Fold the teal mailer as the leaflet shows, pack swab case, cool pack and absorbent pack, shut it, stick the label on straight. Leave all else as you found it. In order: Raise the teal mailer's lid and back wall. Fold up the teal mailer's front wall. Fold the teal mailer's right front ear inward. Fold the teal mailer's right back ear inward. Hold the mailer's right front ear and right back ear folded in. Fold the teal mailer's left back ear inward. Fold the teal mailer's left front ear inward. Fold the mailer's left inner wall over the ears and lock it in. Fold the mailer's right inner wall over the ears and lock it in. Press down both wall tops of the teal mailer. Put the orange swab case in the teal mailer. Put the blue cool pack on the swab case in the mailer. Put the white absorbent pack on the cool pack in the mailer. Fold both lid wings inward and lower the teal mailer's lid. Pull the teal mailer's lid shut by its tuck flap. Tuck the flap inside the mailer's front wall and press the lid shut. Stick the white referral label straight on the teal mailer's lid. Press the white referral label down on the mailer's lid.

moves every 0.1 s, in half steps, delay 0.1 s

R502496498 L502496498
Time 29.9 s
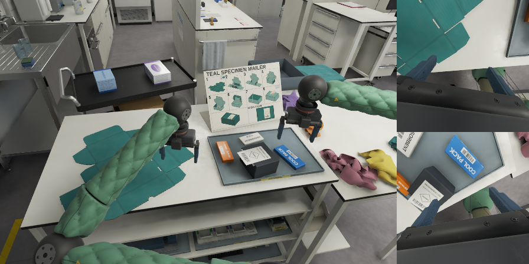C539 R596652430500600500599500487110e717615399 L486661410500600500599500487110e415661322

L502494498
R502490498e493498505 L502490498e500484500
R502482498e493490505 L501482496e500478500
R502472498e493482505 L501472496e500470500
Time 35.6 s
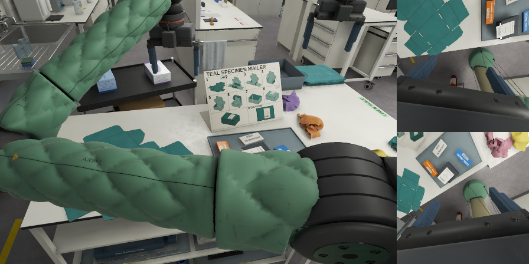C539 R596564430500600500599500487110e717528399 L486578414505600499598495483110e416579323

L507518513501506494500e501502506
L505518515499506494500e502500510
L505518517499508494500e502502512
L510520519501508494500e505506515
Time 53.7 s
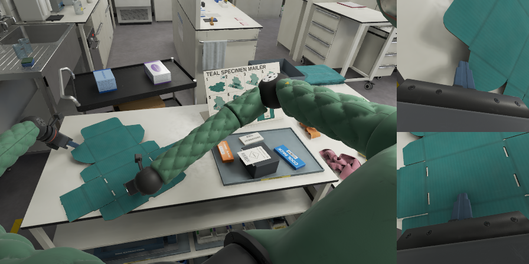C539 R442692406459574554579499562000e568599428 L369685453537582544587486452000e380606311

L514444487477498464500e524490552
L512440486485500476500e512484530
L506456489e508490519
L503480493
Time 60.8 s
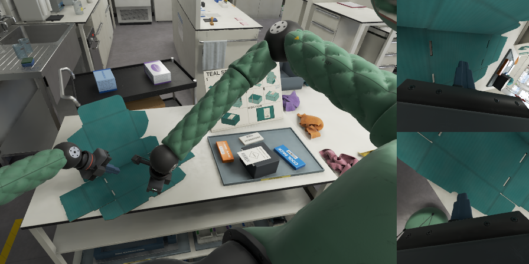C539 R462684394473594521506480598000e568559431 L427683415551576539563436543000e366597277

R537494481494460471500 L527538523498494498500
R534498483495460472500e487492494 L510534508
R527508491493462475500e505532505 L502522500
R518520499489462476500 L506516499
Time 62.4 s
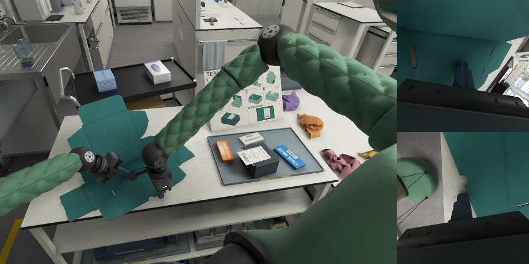C539 R469694393501600500450500587000e562562430 L432692420551576540560435547000e369603285

R496498511
R496498511
hold
R496498509
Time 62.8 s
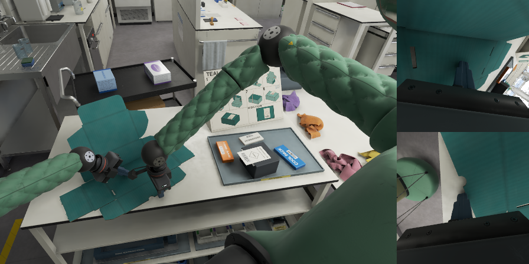C539 R468694394501600499450501587000e563563430 L432692420551576541560435547000e369603286

Re489502496
hold
hold
R497494507498502511500
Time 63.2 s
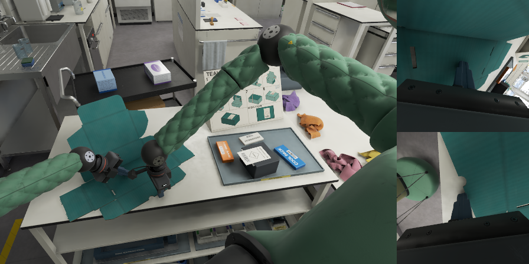C539 R468694394501600499450502587000e562562429 L432692420551576541560435547000e370603286

R497490505490502520500
R497488505478502535500
R497486505468500545500
R497486507463496552500e639594527
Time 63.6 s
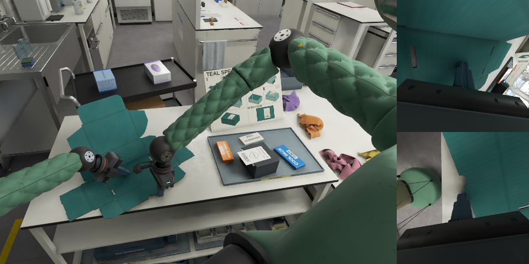C539 R468693394486598488450504587000e572566433 L432692420551576541560435546000e370603286

R497486507470490555500e629600514
R497486507499474551500e587560506
R496486509531464547500e541516502
R493480507544472539500e525504501
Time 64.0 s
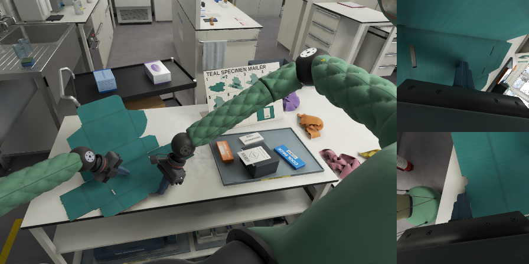C539 R468691395457586473438494579000e597581437 L432692421550576541560435547000e369603285

R493476505539488533500e546546497
R491470508532498529500e560574493
R488464514525504524500
R488466514517506517500
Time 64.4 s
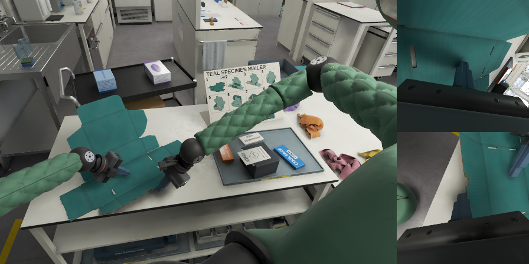C539 R466687397441580491437462568000e607588436 L432692421550576541560435546000e369603286

hold
hold
R500496500
R500496500
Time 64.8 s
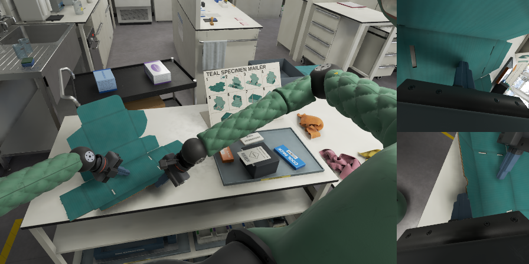C539 R465684398437578496441455567000e611593435 L432692421550576541560435546000e370603285

R497488505500502500500
R488476514498506500500
R482470524498508498500
R479472526497510496500
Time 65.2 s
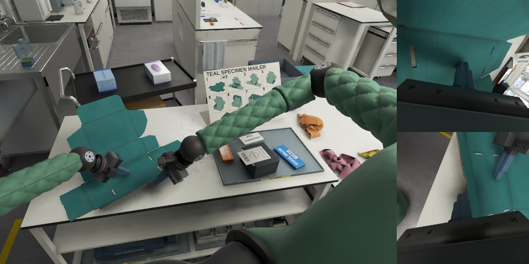C539 R464682400437578497442456569000e611592436 L432692421550576541560435546000e369603285

R475476531
R476484533500504500500
R476488535
R476496537
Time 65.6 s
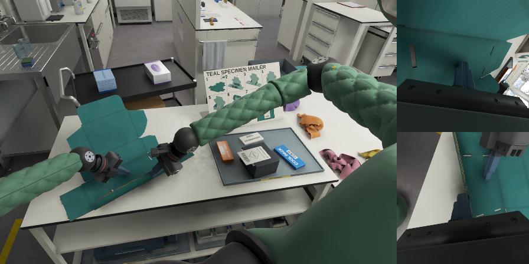C539 R459678406438579499444458571000e607588436 L432692421550576541560435546000e370603286

R474500537e462482501
R474504535
R474506535
R478510533
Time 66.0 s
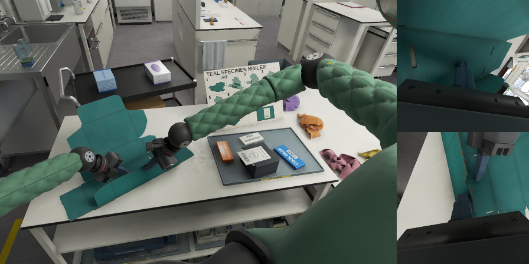C539 R453678413438579498444458571000e602585437 L432692421550576541560435546000e369603285

R481510528
R486508523
R491506516
R496504511
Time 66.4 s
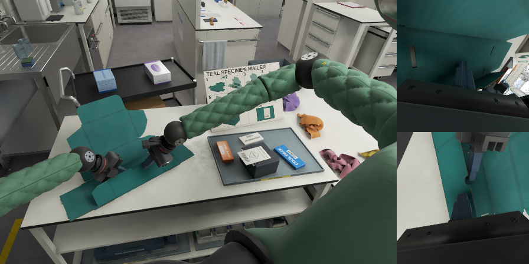C539 R449681419438579498444458572000e598584436 L432692421551576541560435546000e369603285

R498500502500500500500
R502496500
R507490493
R513484485
